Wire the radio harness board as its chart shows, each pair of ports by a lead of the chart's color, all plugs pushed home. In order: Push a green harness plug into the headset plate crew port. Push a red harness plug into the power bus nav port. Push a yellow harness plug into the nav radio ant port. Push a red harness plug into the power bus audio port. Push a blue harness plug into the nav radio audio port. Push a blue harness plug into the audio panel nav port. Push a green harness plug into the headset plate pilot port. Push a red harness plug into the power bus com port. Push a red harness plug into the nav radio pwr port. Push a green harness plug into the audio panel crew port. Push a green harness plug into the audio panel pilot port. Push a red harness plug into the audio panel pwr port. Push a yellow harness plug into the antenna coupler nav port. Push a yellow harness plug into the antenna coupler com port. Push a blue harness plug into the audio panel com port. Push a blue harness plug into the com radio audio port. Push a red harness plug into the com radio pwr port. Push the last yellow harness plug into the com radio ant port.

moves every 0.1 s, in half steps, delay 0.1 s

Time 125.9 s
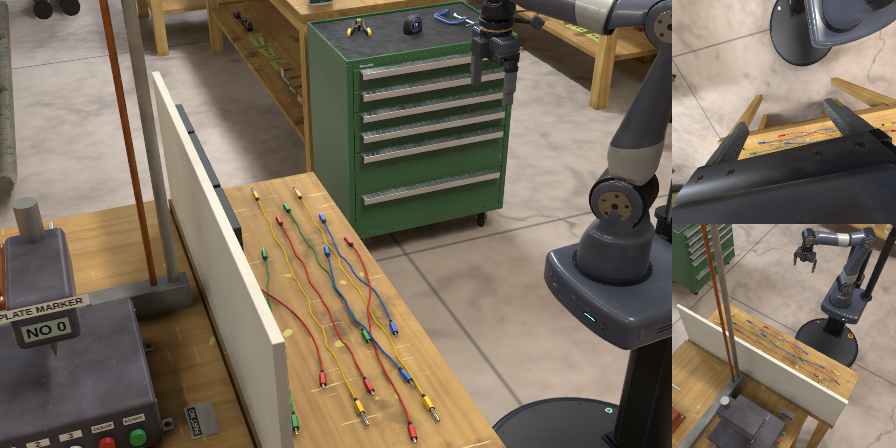C532 R580675652500600500541500409110e651621606

hold
B501497500
B505490499
B511481497
B516472496
B521463496
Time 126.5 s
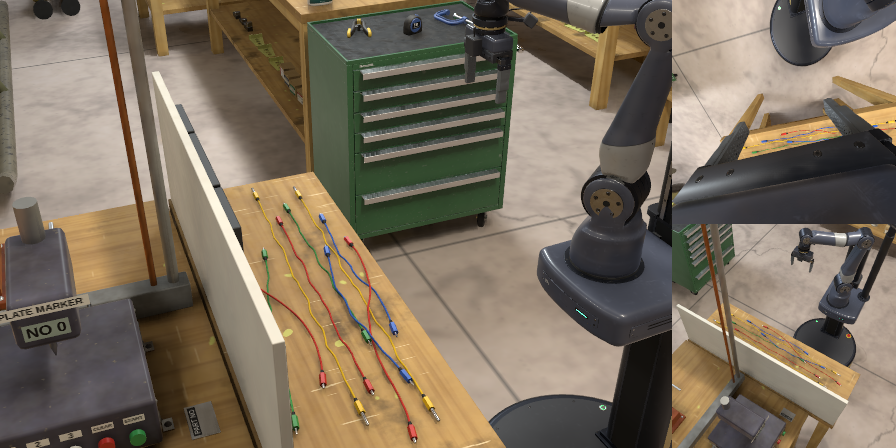C532 R575675656500600501540501408110e647621609

B524456495
B527450494
B529446493
B532443493
B532442493
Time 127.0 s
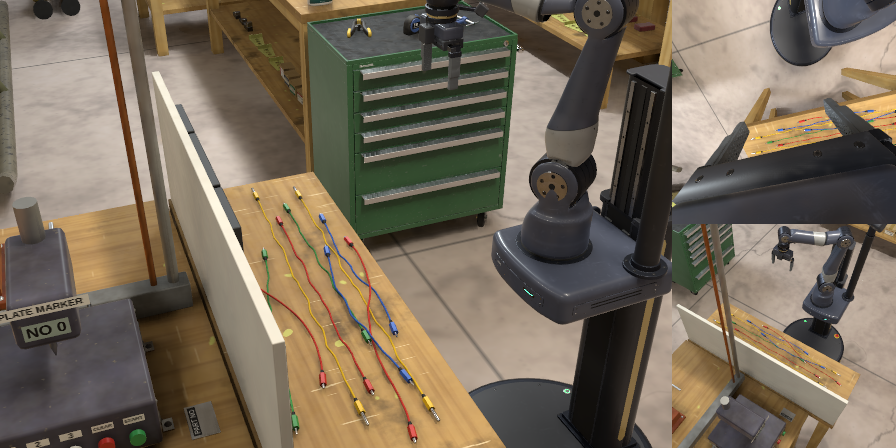C532 R552675676500600500538500408110e625621626

B531443493
B530446493
B528449494
B525454495
B522460495
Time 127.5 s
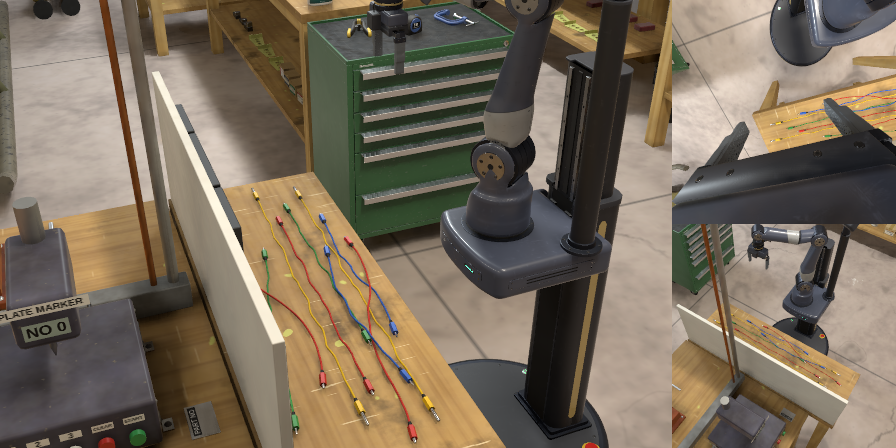C532 R528675698500600500536500407110e597621648

B517469496
B512478497
B507487498
hold
hold
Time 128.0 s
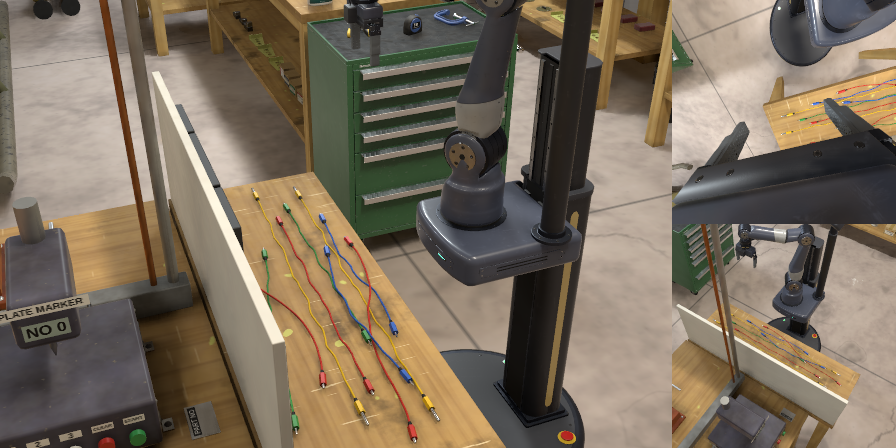C532 R515675710500600500535500406110e584621660

hold
hold
hold
R500502500
R500510500e500512500
R500524500e500526500
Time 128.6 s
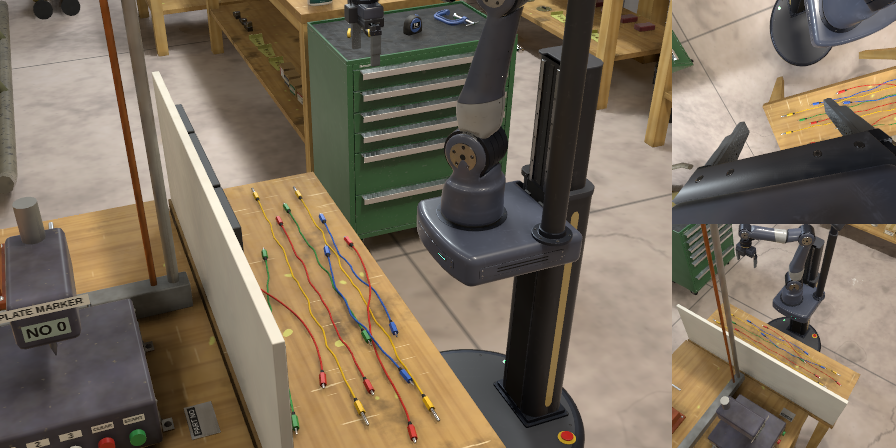C532 R516675710500600500535500406110e584621660

R500538500e500538500
R500550500e500542500
R500552500e500542500
R500546500e500540500
R498538500e500538500
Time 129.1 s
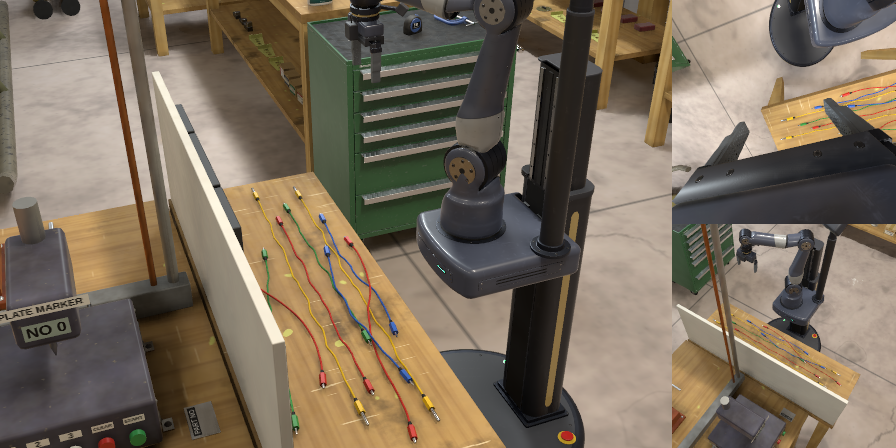C532 R516685710500600500535500406110e584631660

R498538500e500540500
R500540500e500542500
R500540500e500542500
R500540502e500542500
R500540502e500542500
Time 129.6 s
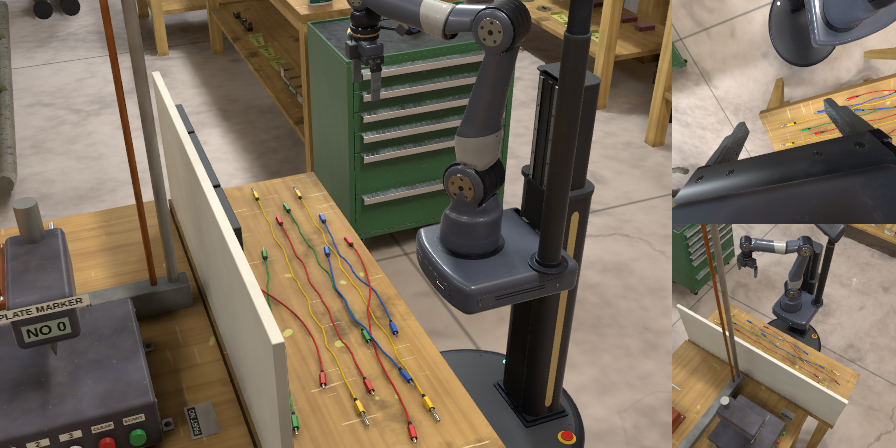C532 R516696710500600500535500406110e584642660

R500534500e500542500
R500520500e500534500
R500508500
hold
hold
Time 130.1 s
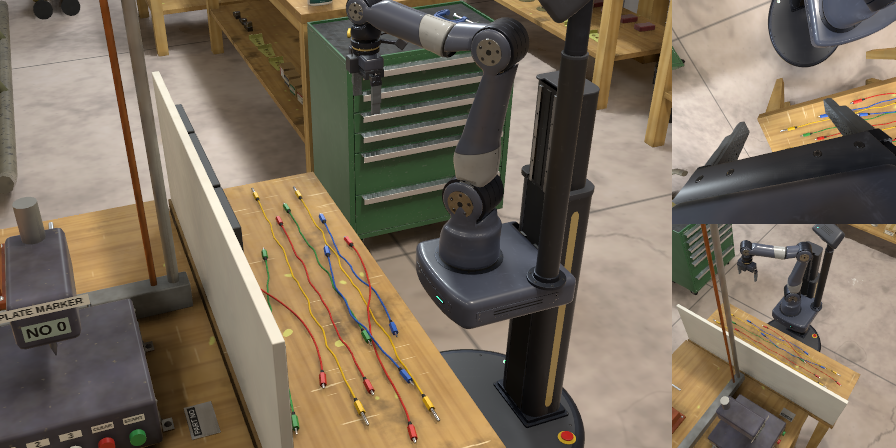C532 R516704710500600500535500406110e584651660

hold
hold
E512504
E535511
E559519
E568522
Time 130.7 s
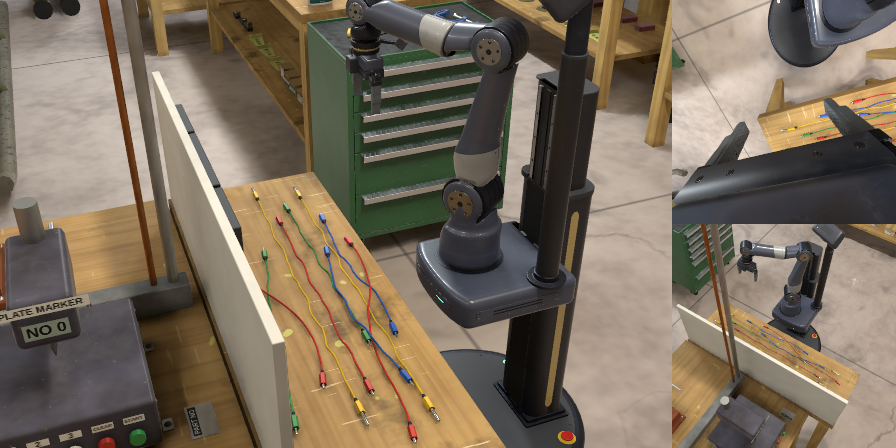C532 R516704710500600500535500406110e584651660

E555518
hold
hold
hold
hold
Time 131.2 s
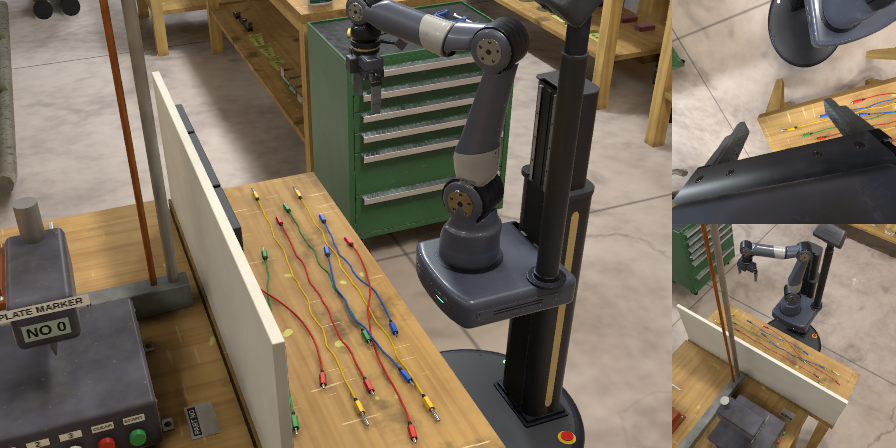C532 R516704710500600500535500406110e584651660

hold
hold
R498500499500500500460
R492504492499506502460
R484510481499512504460
R475518468498520508460
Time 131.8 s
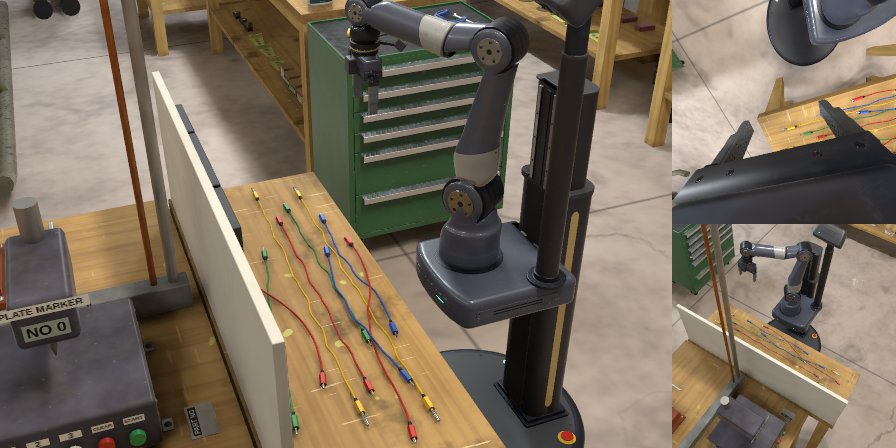C532 R515705709499600500532500405092e584651660

R468522458497526510460
R463526453497530510460
R460528450497532512460
R458530449499532512460
R458530449499534512467
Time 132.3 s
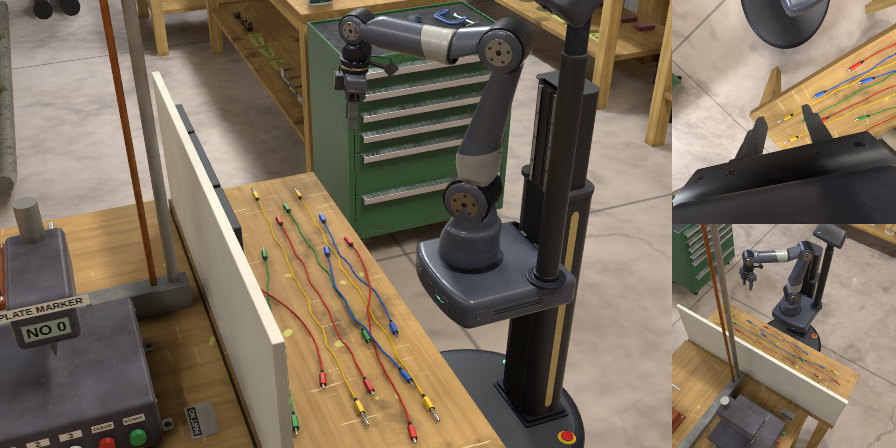C532 R505712696490599500506500400047e587651660

R460528450501534513500
R460528450500534515500
R458528449501532513500
R459528452503532513500
R459528452503534513500
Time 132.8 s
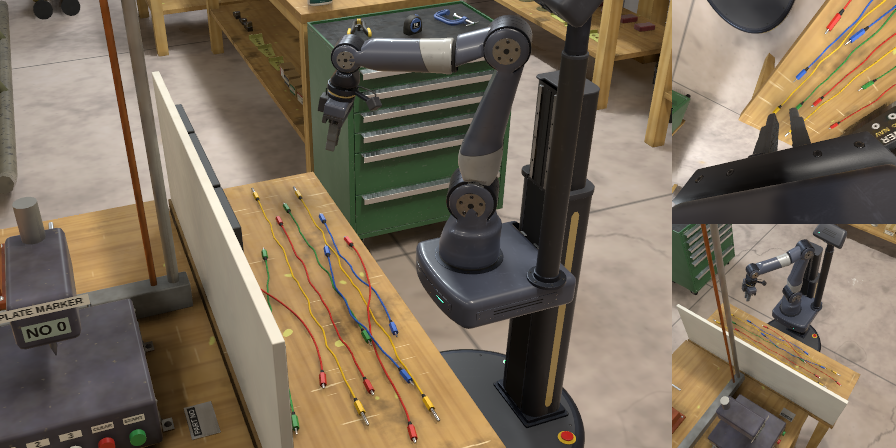C532 R493720682479598506474501403018e588651663

R459528452503534511500
R459528452505534512500
R459528452505534512500
R461528452506532510500
R461528452506532510500
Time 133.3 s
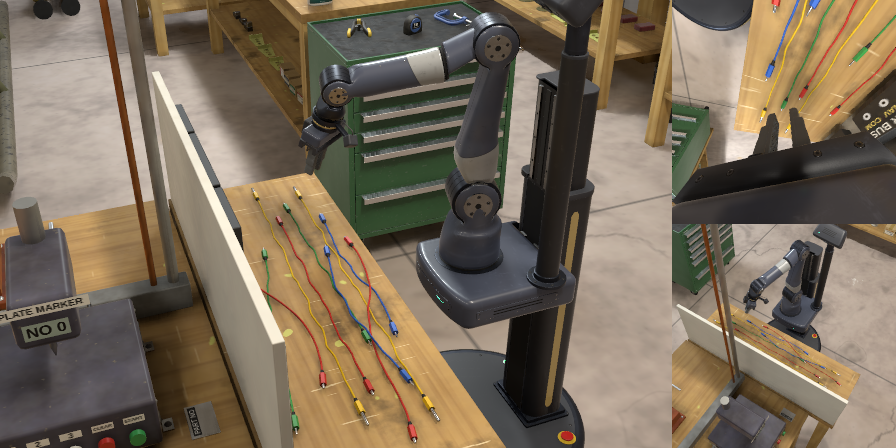C532 R482728669473594519444501417018e581651666

R461528452506534510500
R461528454508534510500
R463528453508532508500
R463528453508534508500
R461528452508534508500
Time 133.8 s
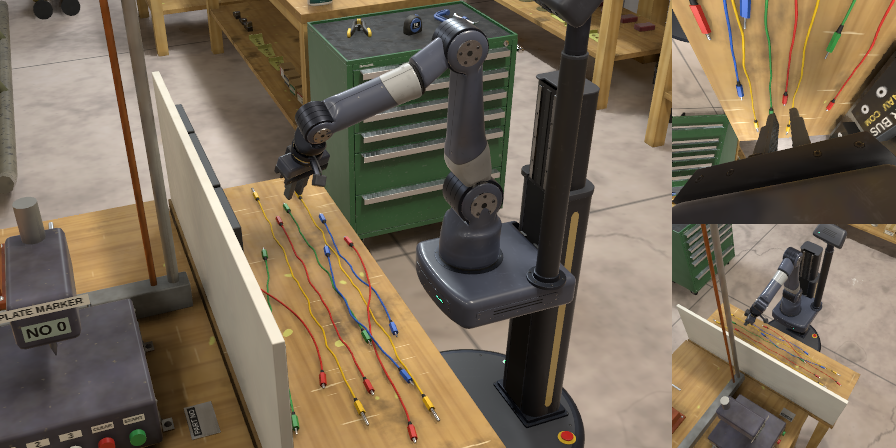C532 R472736655474590535421501438018e564652662

R462528450511534507500
R464526451511532507500
R463528453509532505500
R466524458509530505500
R471522461509526505500
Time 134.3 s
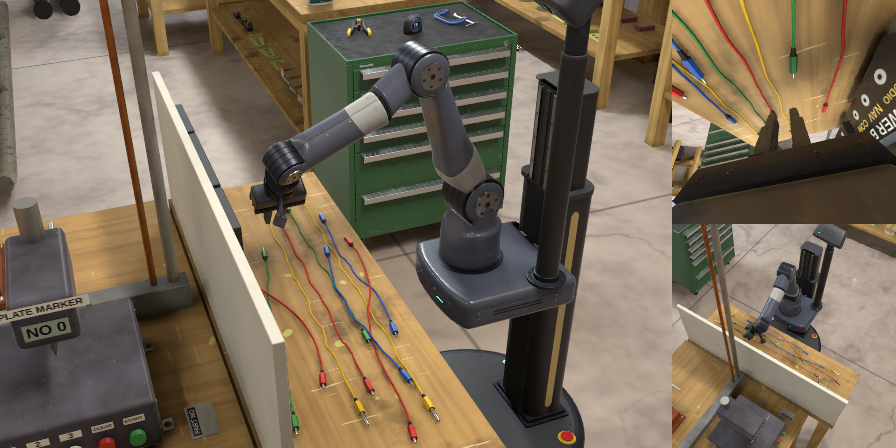C532 R461744642482585550406500466018e543659649

R483516473506518502500
R488510484504510501500
hold
R500500500
hold
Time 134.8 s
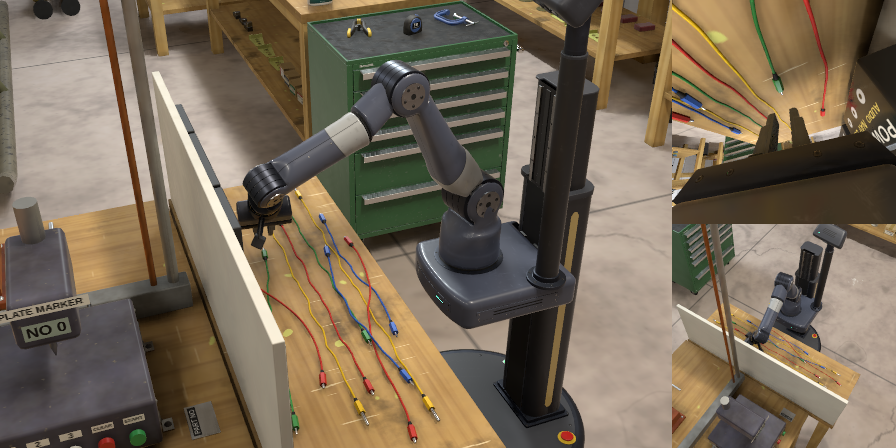C532 R457747636487582556402500478018e532666641

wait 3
R501498502500502500500
R501496502
hold
R501498502
hold
hold
R502512501
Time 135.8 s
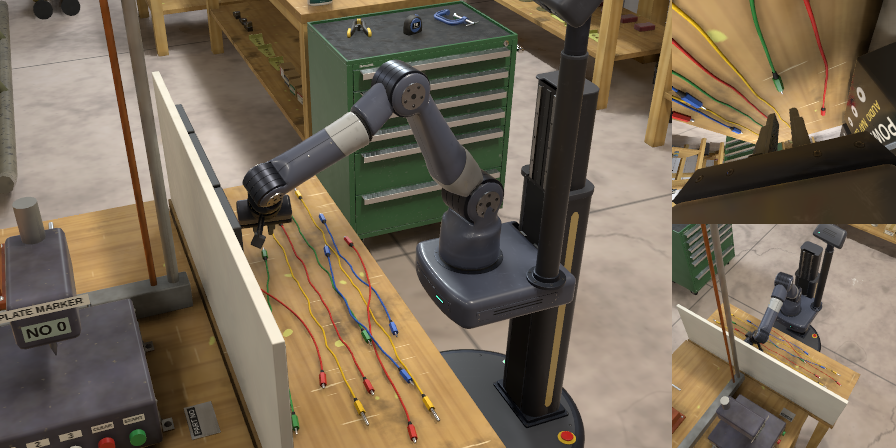C532 R457747636488582556402500479018e532666641

R501526498498502499500
R501540496498504499500
R501550496500506500500
R501548498
R500538500
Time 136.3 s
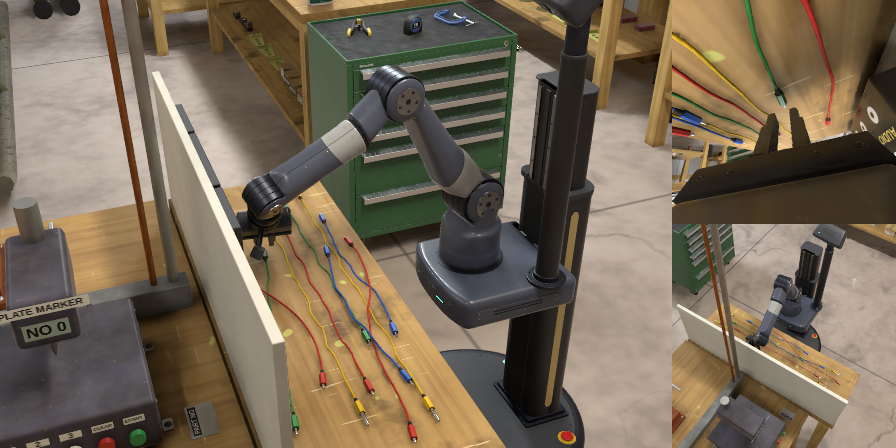C532 R457754635489582556402500481018e529668639

R502526501
R502516501
hold
R501508502498500499496
hold
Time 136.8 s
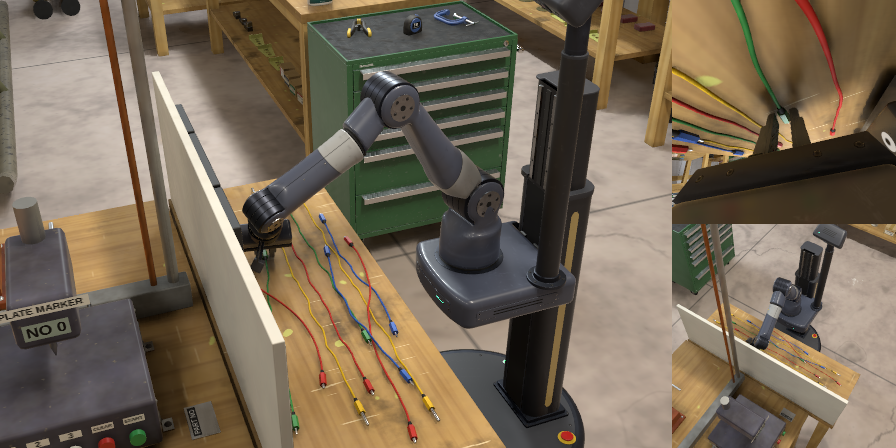C532 R457761635490582557402500482018e527670638

hold
R499508502
R499508502500500500484
hold
hold
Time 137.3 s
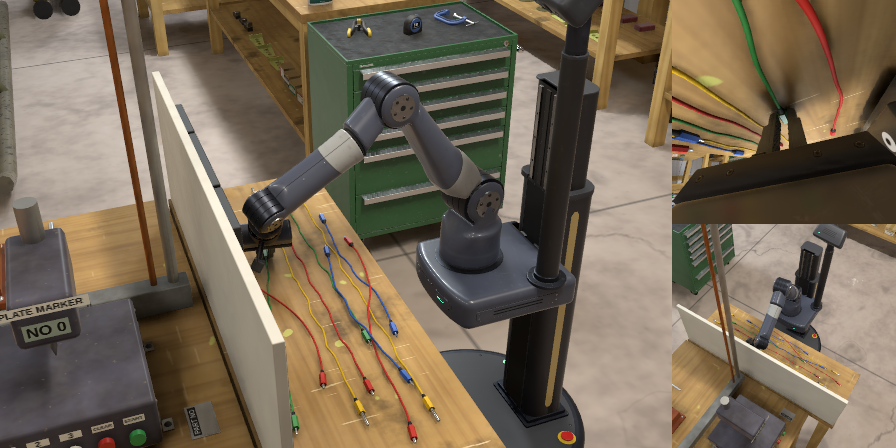C532 R457761635490582557402500482012e527670638

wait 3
R499490502498496499500
R498470506498490499500
R493446517499480502500
R489438526499472502500
R484448535500468500500
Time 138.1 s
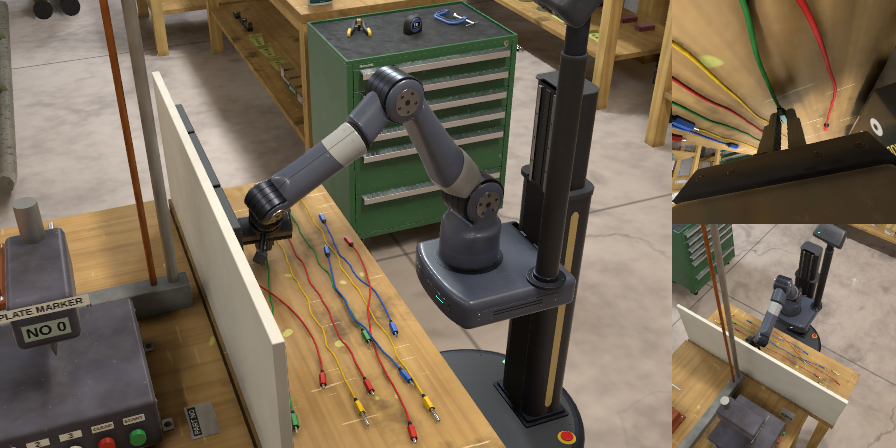C532 R456755636485582555404500474011e531667640

R480460544500464500500
R479464548500464500500
R481464547500464500500
R480468544500464500500
R479470546499462502500
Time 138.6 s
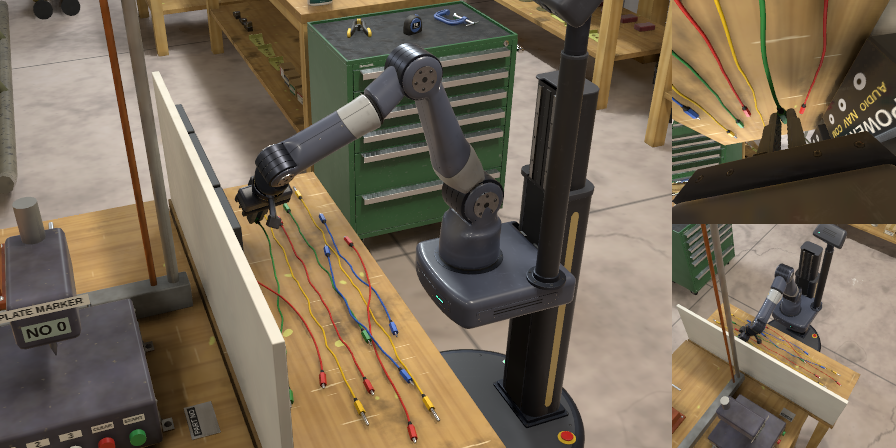C532 R451744646470582548415500447011e540659650

R480474544499462502500
R480478544500462500500
R480486544500464500500
R480492542500464500500
R480496542500462500500
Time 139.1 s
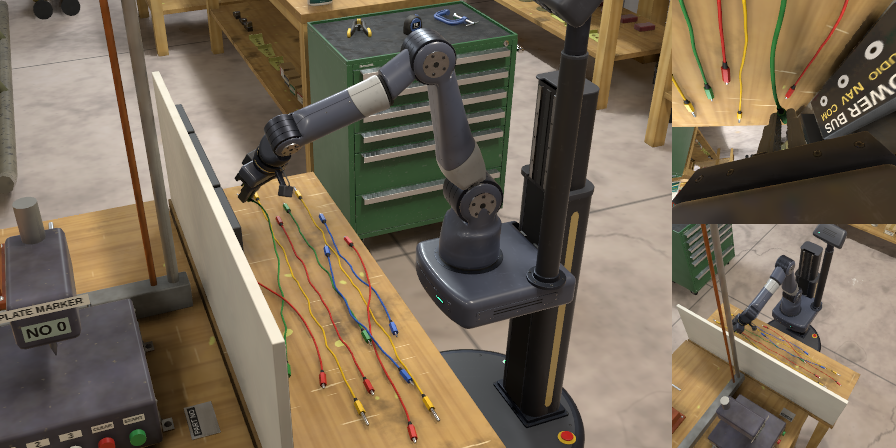C532 R445737658454582534440500420011e548655659

R481500540500462500500
R481506540499464502500
R483512541499462502500
R483514541500462500500
R481514538502462501500
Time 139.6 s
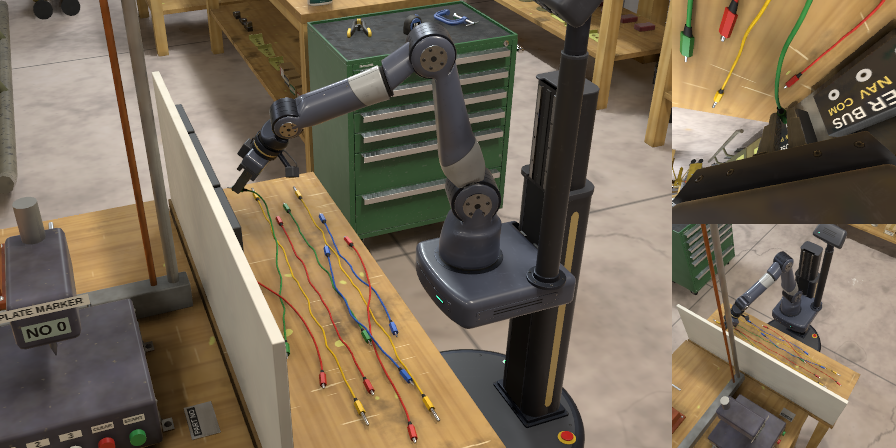C532 R439738670444582514475499403011e549655665

R481516538502462501500
R483516539500462500500
R482516537500462500500
R476514529499464502500
R469514516499466502500
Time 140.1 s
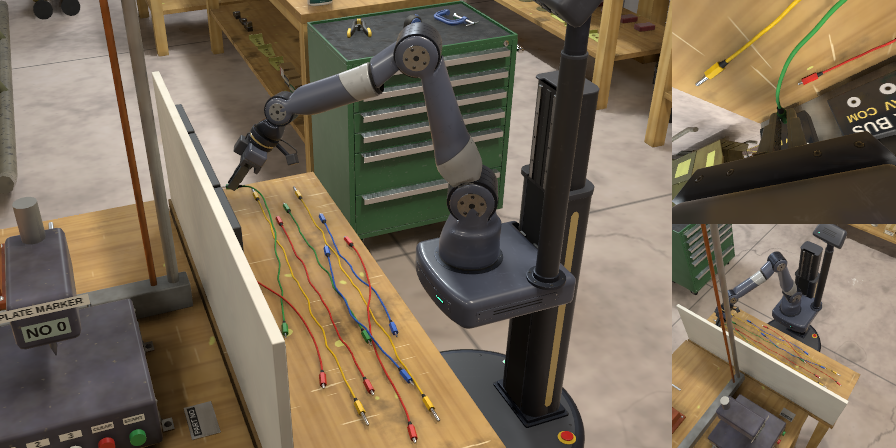C532 R434743681443582494510500400011e542657671

R464514505500470500500
R469510498500478500500
R480506499500484500500
hold
R500500500
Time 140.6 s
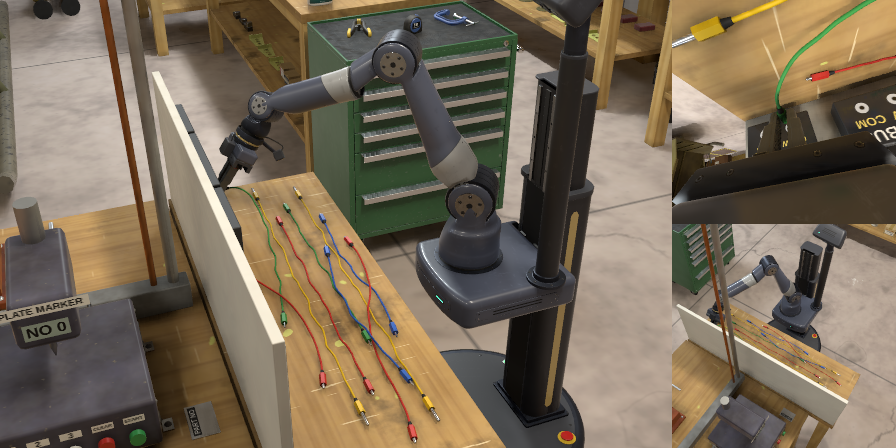C532 R426746683446582480534499406011e532663676

hold
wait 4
R501498498
hold
hold
hold
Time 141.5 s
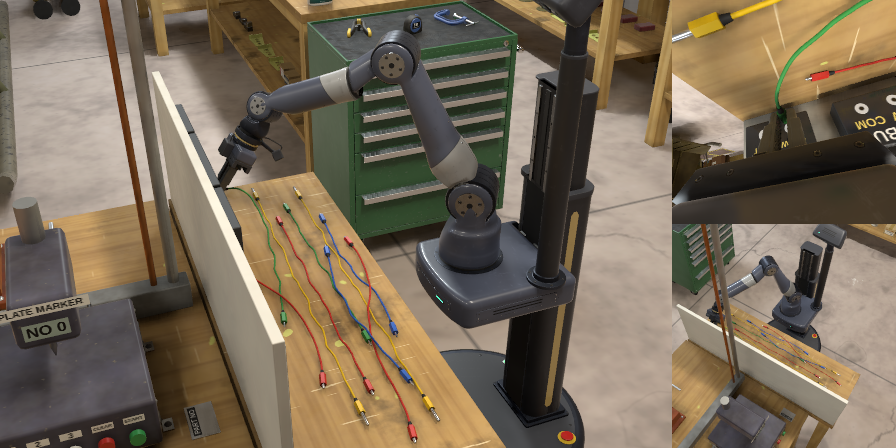C532 R425746683446582480534499406011e532663676

R493498496502498501500
R482496491
R480496490
R484498491
R484498491
R479498492
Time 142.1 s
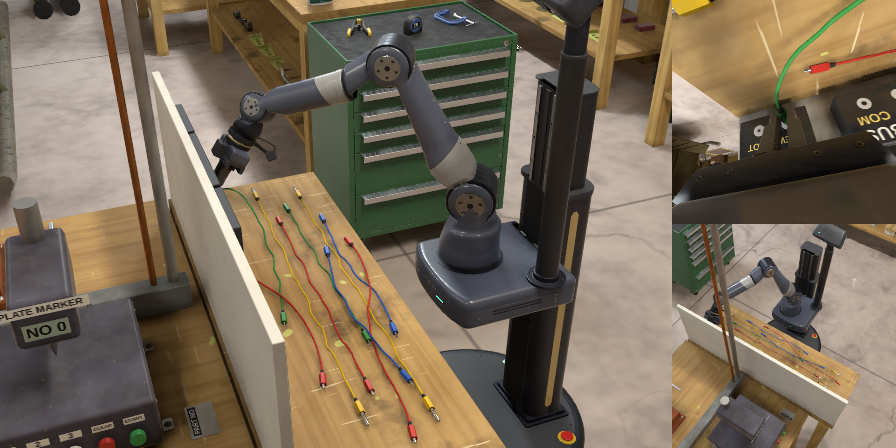C532 R421746681446582480535500406011e529664676

R478498490
R482498491
R484498491
hold
hold
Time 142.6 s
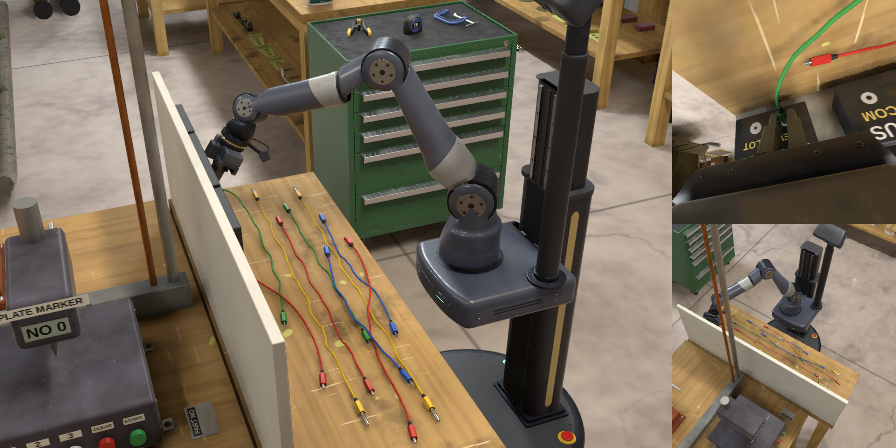C532 R418746680447583481535500406011e526666676

R497498497
R504498499
R506498500
hold
hold
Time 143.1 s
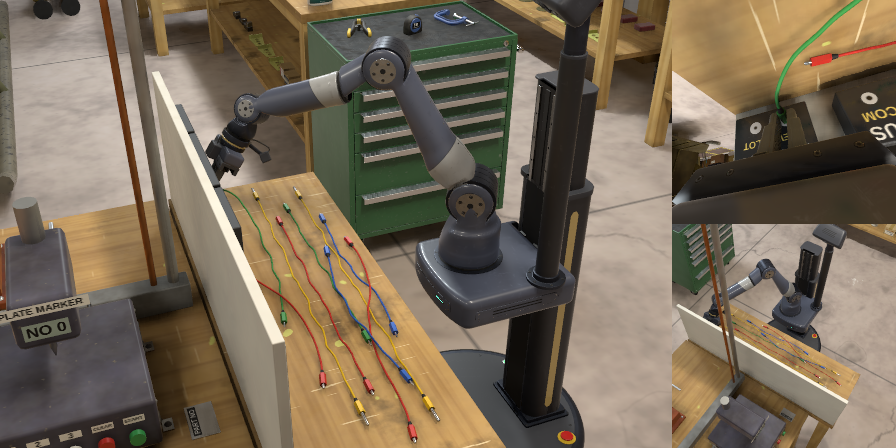C532 R418746680446582481535501406011e527666676

R505498497500498500515
R505498497500498500507
hold
hold
R511494505498502499500
R526486511500506500500
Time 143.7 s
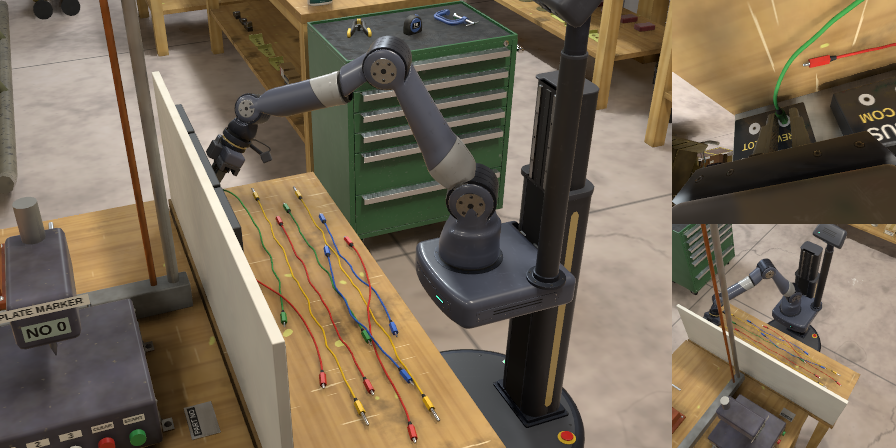C532 R419746680446582480535501406018e527665676

R547476519500510500500
R570470525500512500500
R587466532500518500500
R597470532500524500500
R593484525500528500500
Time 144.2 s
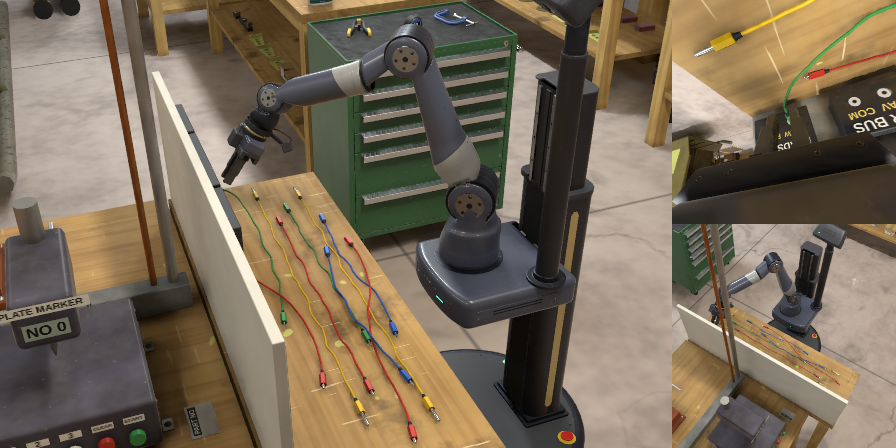C532 R433740686444582486525500403018e542658674

R575498512501534498500
R558512499501538498523
R540520490500538500500
R526522482500538500500
R510520478501538498500
